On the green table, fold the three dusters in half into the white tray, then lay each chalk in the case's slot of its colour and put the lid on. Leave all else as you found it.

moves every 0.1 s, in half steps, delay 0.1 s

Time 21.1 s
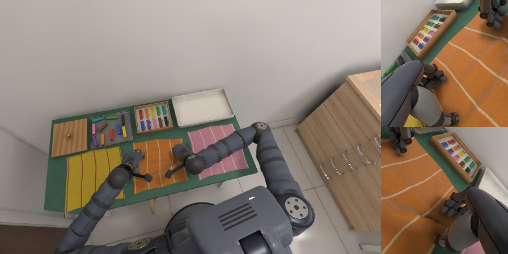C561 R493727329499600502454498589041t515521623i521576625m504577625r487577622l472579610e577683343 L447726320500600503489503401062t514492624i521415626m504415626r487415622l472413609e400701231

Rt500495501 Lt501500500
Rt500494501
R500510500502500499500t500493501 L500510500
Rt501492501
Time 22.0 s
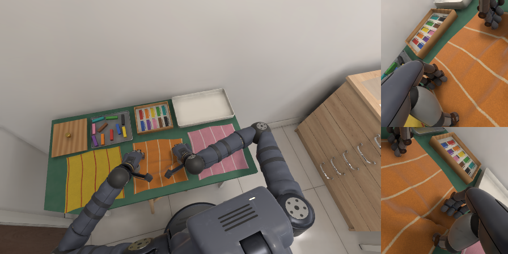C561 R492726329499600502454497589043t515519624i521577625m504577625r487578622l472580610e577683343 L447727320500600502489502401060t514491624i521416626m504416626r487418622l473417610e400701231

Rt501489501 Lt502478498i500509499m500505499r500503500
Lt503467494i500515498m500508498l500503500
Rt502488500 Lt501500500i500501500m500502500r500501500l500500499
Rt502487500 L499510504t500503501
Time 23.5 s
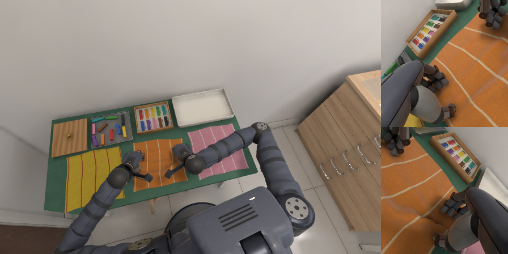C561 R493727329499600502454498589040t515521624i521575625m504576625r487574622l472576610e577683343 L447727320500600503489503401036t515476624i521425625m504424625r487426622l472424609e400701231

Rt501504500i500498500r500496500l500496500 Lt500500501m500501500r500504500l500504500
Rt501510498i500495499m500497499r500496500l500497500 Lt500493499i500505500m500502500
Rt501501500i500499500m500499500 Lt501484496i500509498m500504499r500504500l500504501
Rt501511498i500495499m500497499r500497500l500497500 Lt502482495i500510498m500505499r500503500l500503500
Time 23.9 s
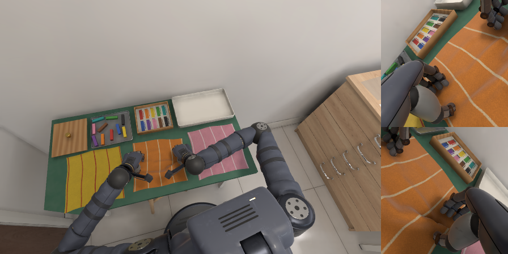C561 R493727328499600502454498589035t514523624i521572625m504574625r487571622l472573609e577683343 L447727320500600503489503401033t515475624i521428625m505426625r487429622l472427609e400701231

R499510504t501498501i500501501m500499501r500502500l500502500 Lt501487497i500505499r500503500l500503500
Rt502506499i500498500m500499500r500499500l500498500 Lt500499500r500503500l500503500
Rt502515497i500495499m500498500r500498500 Lt499506503i500498501m499501501r500503500l500503500
Rt501500500i500501500m500499500r500502500l500502500 Lt499507502r500503500
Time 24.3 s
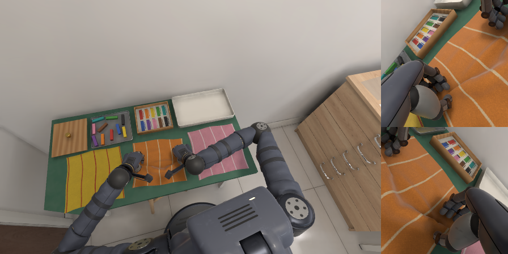C561 R493727328499600502454498589033t514522624i521570625m504572625r487570622l472572609e577683343 L447727320500600503489503401012t516461621i521436623m505431624r487433622l472431609e400701231

Rt501499501m500500501 Lt499506502i500497501l500502500
Ri500503501r500501500l501500500
Rt501507500i500497500m500499500r500495500l500495500 Lt500506502r500499500l501500500
Rt502517496i500491498m500496498 Lt500509502i500497501m500499501r500496500l500497500
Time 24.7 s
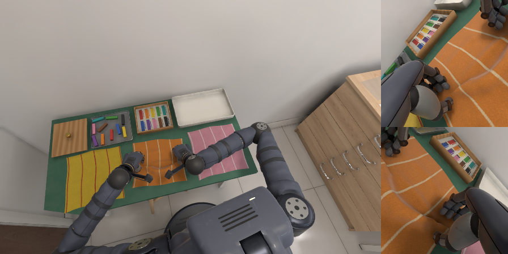C561 R493727328499600502454498589034t515522624i521570625m504571626r487571622l472573610e577683343 L447727320500600504489504401017t516465622i521435624m504432624r487436622l472433609e400701231

Rt503525493i500488497m500493498r500496500l500496500 Lt499511502i500496501r500495500l500495500
Rt501501501i500503501m500500501r500503500l500503500 Lt499511502r500496500
Rt500492502m500502501 Lt499512502i501496501
Rt499484504i500509502m500505502 Lt499513502
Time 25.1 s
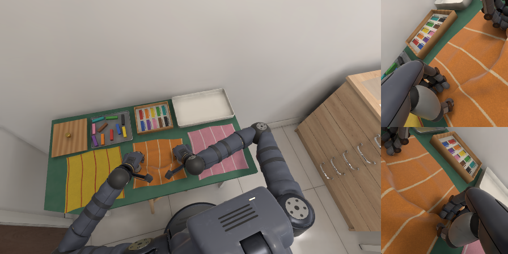C561 R493727329499600502454498589010t516538621i521561623m504565624r487567622l472568610e577683343 L447727320500600504489504401020t516467623i521433625m504432625r487431622l472429609e400701231

Rt498483503i500507501 Lt499514502i501496501
Rt498483503m500503501 Lt499514503m500498501
Rt498481503i501504501 Lt499514503
Rt499481503 Lt498515502
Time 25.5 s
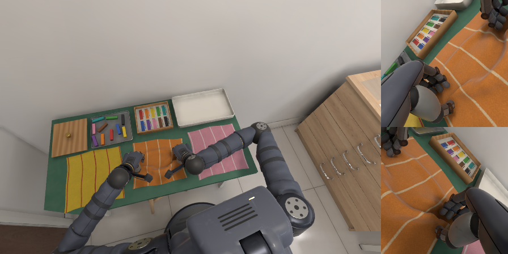C561 R492727329498600503454497589023t516532623i521570625m504569625r487570622l472572610e577683343 L447727321500600504489504401025t516471623i521431625m504431625r487430622l472429609e400701231

R500500500500500500500t499481502 L500502500500500500500t498515502i499500500
Rt498480502i500499500m500499500 Lt498516502i499501500m500500499
Ri500498500 Li500502500
Lm500501500
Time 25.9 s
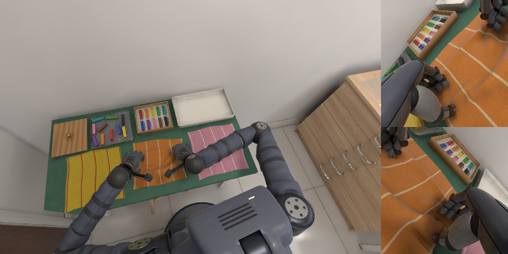C561 R492726330498600503454497589036t515520625i522572626m504571626r487570622l472572610e577683343 L447726321500600504489504401033t515478625i521429626m504430626r487430622l472429609e400701231

Rt499493500i500498499 Lt499508500
Rt500495500 Lt500507500
Rt500497500 Lt500505500
Rt500498500 Lt500504500
Rt500499500i500501500m500499500r500499500l500499500 Lt500503500
R501508497497500497500t501507499i499499500m500498499r500494500l500494500 L499508498496500499500t500503500
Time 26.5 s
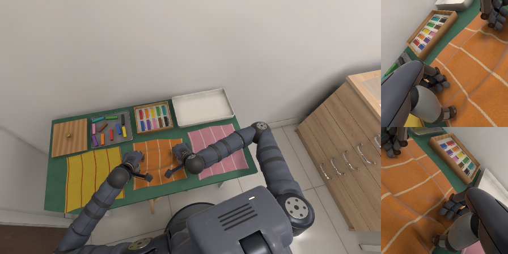C561 R492726329498600503454497589036t514518625i521569625m504570626r487570622l472572610e577683343 L447726321500600504489504401034t514480625i521431626m504431626r487430622l472429609e400701231

R499514498494500494500t501503499i500501500m500499499r500499500l501500500 L499512498490500501500t500502500
R500514500494500496500t501504500m500502500r500503500l501503500 L499512498492500501500t500502500
Rt501504500i500499500m500500501r500502500l500502500 Lt501500500i500502499m500502499r500502500l500501500
Rt501505501 Lt501495499i500504499r500507500l500506500
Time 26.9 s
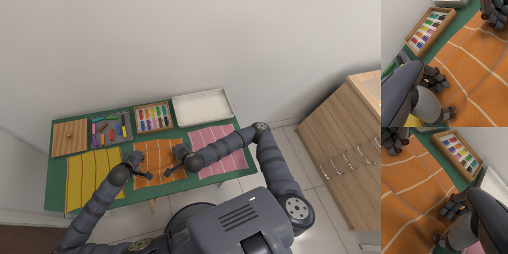C561 R492727329500600499454501589033t514520624i521569625m504568625r487569622l473572610e577683343 L447727321500600500489500401034t514480625i521431626m504431625r487430622l472429609e400702233

Rt501510499i500497500m500499500r500495500l500495500 Lt502483497i499510498m500504499
Rt502523495i500490498m500495499r500495500l500494500 Lt503472492i499516496m500507498
Rt504534489i499484496m500491497r500495500 Lt503470489i499519494m500508497l500502500
R499512503t504535488i499486496m500490497r500497500l500497500 Lt502480492i500517495m500507498r500503500l500503500
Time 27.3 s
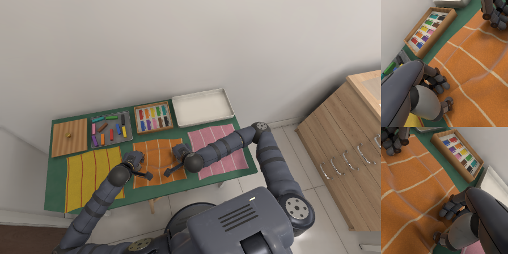C561 R493727329501600499454501589023t514526624i521562624m504566625r487565622l472566610e577683343 L447727321500600500489500401007t517459620i521438624m504437624r487437622l472434609e400702233

Rt503519492m500491498r500496500l500496500 Lt500494499i500508498r500504500l500504500
Rt501507498i500496499m500494500r500496500 Lt500502502i500505500m500502501r500504500l500504500
Rt500502500i500498500m501496500r500496500l500496500 Lt499506503i500504500r500504500l501505500
Rt500498502i500499501m501497501r500497500l500497500 Lt499507503i500503500m500500501r500504500
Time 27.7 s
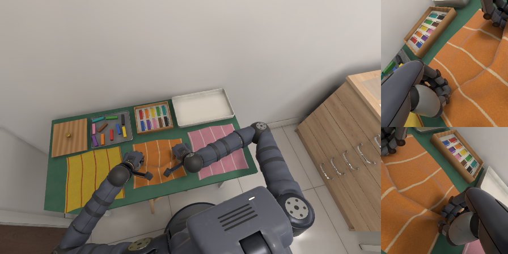C561 R492727329500600500454500589001t516543620i520558623m504561623r487560622l472562610e577683343 L447727321500600500489500401000t517453618i521443623m504442623r487441622l472439609e400702233

Rt500496502i500500501r500497500l500497500 Lt499507503i500501500m500499501r500501500l500501500
Lt499511505i500495502m500497502r500495500l500495500
Rt500501500i500499500m500497500r500498500l501498500 Lt499510504i500494502
Rt499500500r500498500 Lt499512504i500493502m500497502
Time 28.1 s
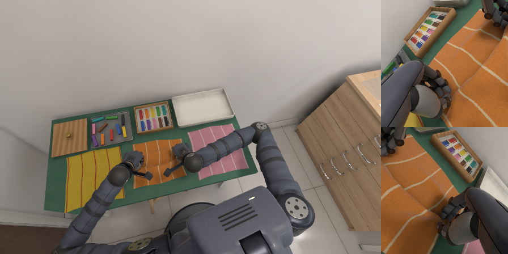C561 R492727329500600500454500589004t516540622i520557624m504560624r487557622l472559610e577683343 L447727321500600500489500401002t516459622i521444624m504441624r487441622l472439609e400702233

Rt500499500i500500501 Lt499512503i500492502m500497502
Rt500497501i500501501 Lt499513503i500492502m500496502
Rt500496502i500502501m500498501l500499500 Lt499514503i500492502
Rt499496502 Lt499514503
Rr500499500 Lt499514503m500496501
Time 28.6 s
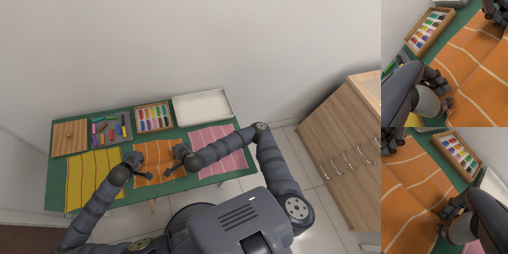C561 R492727330500600500454500589005t516538623i520557624m504560625r487555622l473557610e577683343 L447727321500600500489500401009t515464623i521439625m504440625r487438622l473436609e400702233

Rr500498500l500499500 Lt499514503
Lt499515503i501494502m500496501
Rt500501500i500499500m500496500 L499506498t499515503
Rt500506498i500497499m500495499 L499498496t499515502m500498501
Rt501515494i500492497m500493498l500499500 L499490496t499514502i500497501m500501500
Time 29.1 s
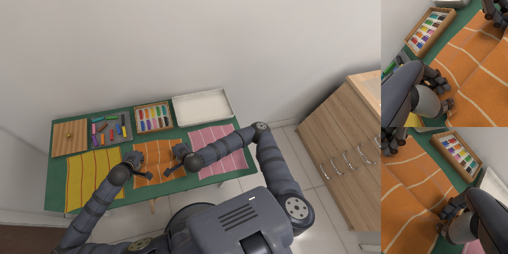C561 R492727330500600500454500589005t516538623i520557625m504560625r487553622l473556610e577683343 L447726321500600500489500401016t515467625i521437626m504436626r487438622l473436609e400702234

Rt503525488i500487494m500490496 L501482497i500498500r500499500l500498500
Ri499486495 L501478496t500506500i500500499m500499499r500496500l500496500
Rt503522489m501491497 L500480494t500494498i500503498m500501499r500499500l500499500
Rr500499500l500499500 L500484494t501497498i500496499m500493500r500492500l500493500
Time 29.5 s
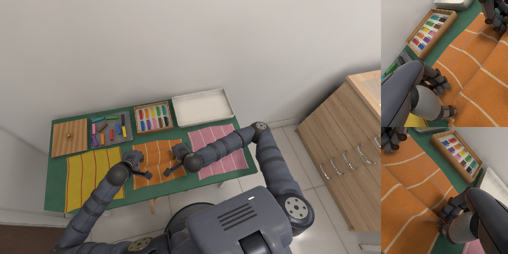C561 R492727330500600500454500589000t516542622i521556624m503556624r487553622l473555610e577683343 L447723320500600499489499401031t514481626i521433627m504437626r487437622l472434609e399701234

R503510497t503520491m501493498r500498500 L500488494t501493499i500500499m500498500r500498500l500498500
Rt503518492i500488495l500498500 L500494494t500504499i500491500m500490500r500490500l500490500
Rt502515494i500489496m500494498 L500498494t500506500i500491500m500491500r500491500l500491500
Rt502512496i500491497m500495499r500499500 Lt500507500
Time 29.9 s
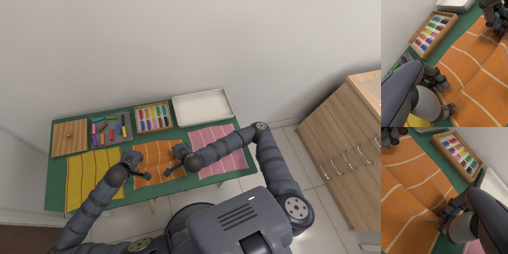C561 R492727329500600500454500589000t515542622i520556625m504555624r487552622l472554610e577683343 L447721318500600499489499401029t515476625i521432625m504431625r487431622l472429610e399699234

Rt501509497i500492498m500496499
Rt501507498i500493498
Rt501505498i500494498m500497499r500499500l500499500
Rt500503499i500496499
Rt500501500i500497499m500498500
Lt500501500m500499500l500499500
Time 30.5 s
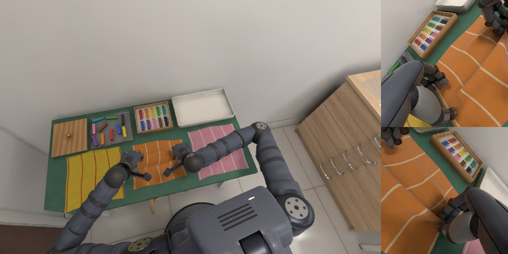C561 R492727329500600500454500589000t515541623i521556625m504554625r487550622l472552610e577683343 L447720318500600499489499401044t515483625i521423625m504424626r487423622l472421609e398699233

Rt500501500 L506506498506500500500t500508500i500492500m500492500r500492500l500492500
Rt500501500i500498500m500499500 L513512495515500499500
Rt500499500 L513516494512500498500
Ri500499500 L508518497
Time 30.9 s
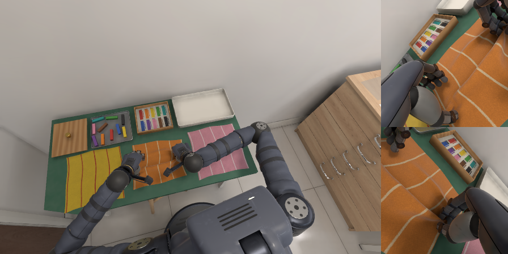C561 R492727329500600500454500589000t515540623i521555625m504554625r487550622l472552610e577683343 L449722317501600505489506401058t515489625i521416625m504417626r487416622l472414609e399699230

L501518502
Rt500499501 L501518502
L500516500
L500514500
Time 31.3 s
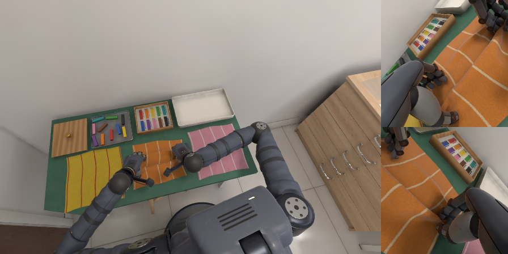C561 R492727330500600500454500589000t515539624i521555625m504554625r487550622l472552610e577683343 L449726317501600506489506401059t515490625i521416625m504416626r487415622l472413609e399700228

Rr500499500l500499500 L499510498500500500500
L501510496
Rt500498500 L501510491
L504510486t501502500
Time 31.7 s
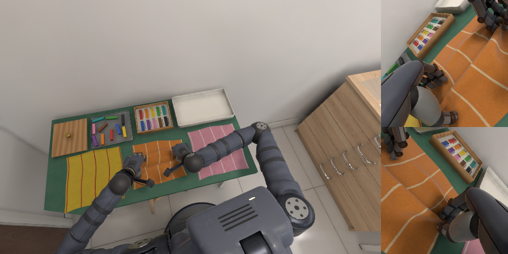C561 R492727329500600500454500589000t515540624i521555625m504554625r487549622l472551610e577683343 L450726317501600506489506401057t514488624i521416625m504416626r487415622l472413609e399700227

L504510482t502505500
L504510480t503508500
L505510479t504511501
L505508479t504513501
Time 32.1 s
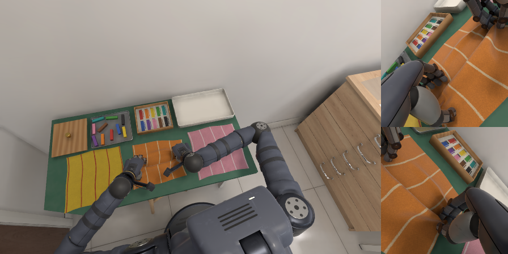C561 R492727330500600500454500589000t515539623i521555625m504554625r487549622l472551610e577683343 L450726314501600507489507401052t513483623i521416625m504416626r487415622l472413609e398698224

L505508479t504515501
L505510483t504515500
L504510486t504516500
Lt505517500
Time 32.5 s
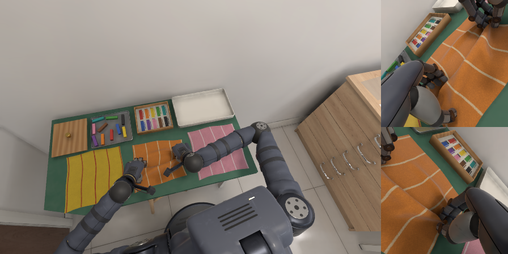C561 R492727330500600500454500589000t515539623i521555625m504554625r487549622l472551610e577683343 L451726311501600507489507401054t514485624i521416625m504416626r487415622l472413609e398695221

L502506493t505517500
L501500497t504518500
L498494505
L496486514498500501500t501507499
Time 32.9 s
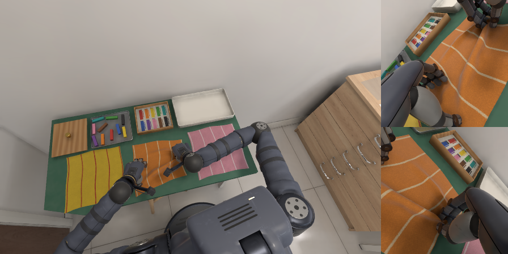C561 R492727330500600500454500589000t515539623i521555625m504554625r487549622l472551610e577683343 L451726310501600506489506401069t518500624i521416625m504416626r487415622l472413609e397695221

L495488523496500501500t498493500
L497494533496500499500t497489501
L496498531496500499500t497489501
L495500523
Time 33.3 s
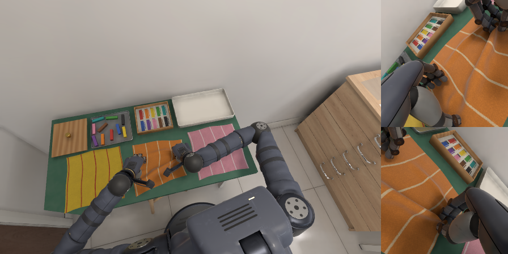C561 R492727330500600500454500589000t515539623i521555625m504554625r487549622l472551610e577683343 L450724315501600503489504401064t516495625i521416625m504416626r487415622l472413609e398698227

L496500514
hold
hold
L503508501
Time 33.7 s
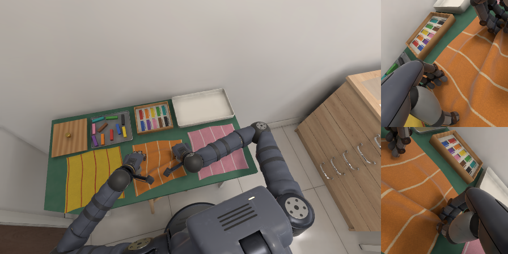C561 R492727330500600500454500589000t515539623i521555625m504553625r487549622l472551610e577683343 L449724318501600503489503401060t515491625i521416625m504416626r487415622l472413609e399700231

L504516501
L503516501
L501514502
L500510500
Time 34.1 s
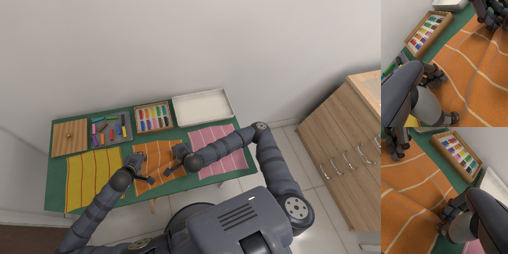C561 R492727330500600500454500589000t515539623i521555625m504554625r487549622l472551610e577683343 L450727318501600503489503401061t515492625i521416625m504416626r487415622l472413609e400701231

L500512500498500501500t500498500i500502500m500502500r500502500l500502500
L499512503t500498500r500506500l500506500
L496510506t501488499i499507499m500504499r500507500l500506500
L496510506t502475497i499513499m500507499
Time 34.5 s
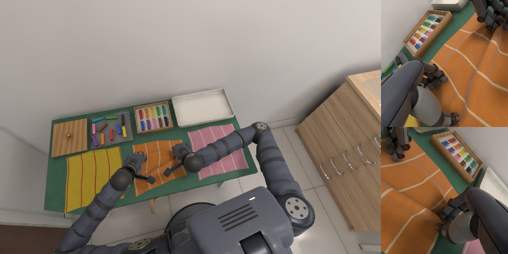C561 R492727329500600500454500589001t515539623i521555625m504554625r487549622l472551610e577683343 L450727318500600502489502401060t515492625i521417625m504417625r487419622l472418610e400702231

L494510506t502464493i499517498m500510498r500503500l500502500
L495510510t502463492i500514497m500510498r500504500l500504500
L496510512t502470491i500513497m500511498r500508500l500509500
L496506506t500493498i500508499m500508500r500511500l500511500
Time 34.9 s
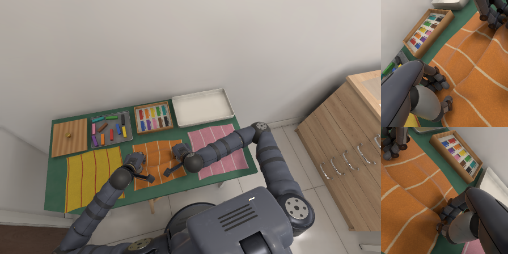C561 R492727329500600500454500589001t515538624i521555625m504553625r487549622l472551610e577683343 L449727319501600502489502401011t517459618i521435623m504429623r487424622l472423610e400702232

L493504505t499505503i500503501m500505501r500509500l500509500
L493504505t499511505i500497502m500501501r500503500l500502500
L493504505t498516506i500492503m500498502r500498500l500497500
L493506505t499517504i500489502m500495502r500495500l500495500
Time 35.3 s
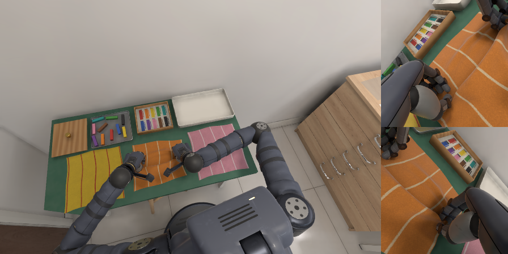C561 R492727329500600500454500589001t515538624i521555625m504554625r487549622l472551610e577683343 L449727321501600503488503401009t516461620i521441623m504435623r487434622l472432610e400702232

L492506507t499513503i501490502m500497502r500498500l500498500
L494508506t498513503i501491502m499497502
L493508505t497508503i500498502m499500502r500503500l501503500
L493508505t498497500i500502500m499500500r500505500l501505500
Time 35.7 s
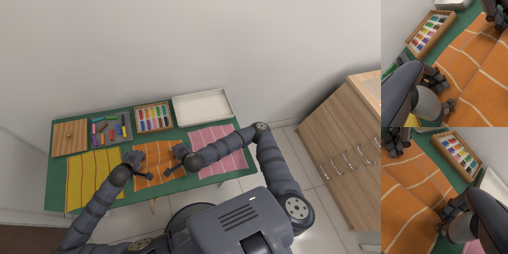C561 R492727329500600500454500589001t515538624i521555625m504554625r487549622l472551610e577683343 L448727322501600503489503401022t518469623i521432625m504433625r487431622l472429610e400702233

L491510505t499485496i499509498m500504499r500505500l500506500
L491510505t500473490i499515495m501507497r500505500l500505500
L490510508t500473489m501507498
L494506506t501484493i500509497m500506499r500503500l500503500
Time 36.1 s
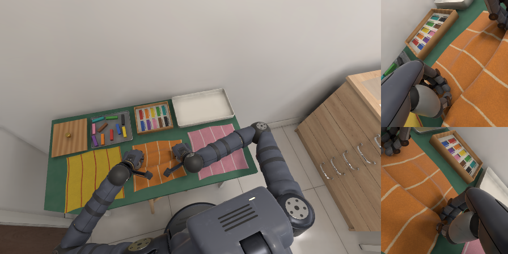C561 R492727329500600500454500589001t515538624i521555625m504554625r487549622l472551610e577683343 L447727323501600502489503401000t517452618i520442623m504438623r487437622l472435610e401703234

L493504505m500505499r500502500
L495506504t498516506i500493502m500496502
Lt498518507i500495503m500496503r500499500l500498500
hold
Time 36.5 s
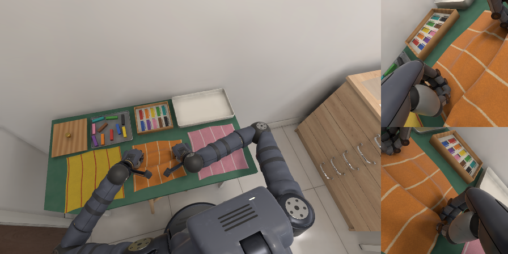C561 R492727329500600500454500589001t515538624i521555625m504554625r487549622l472551610e577683343 L446727324501600503489503401000t516457621i521443623m504441623r487439622l472438610e401703234

Lt499510503i500494504m499497503
Lt499511502m499497502
L498508501t499513502i501491502m499494502r500498500l500499500
L498500501t499513502i501489502
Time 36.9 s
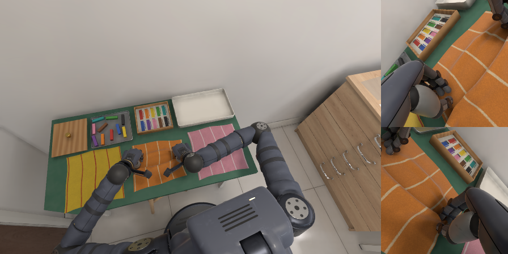C561 R492727329500600500454500589001t515538624i521555625m504554625r487549622l472551610e577683343 L446727324501600503489503401009t515465623i521442625m504440625r487438622l472435610e401703234

L498490501496500501500t499512502i501487502m500493502r500497500l500498500
L499480498494500500500t500511501i500490501m500493501r500497500l500497500
L502474495494500500500t500503500i500498499m501497499r500496500l500496500
L506480485t501503499i499497498m500495498r500492500l500492500
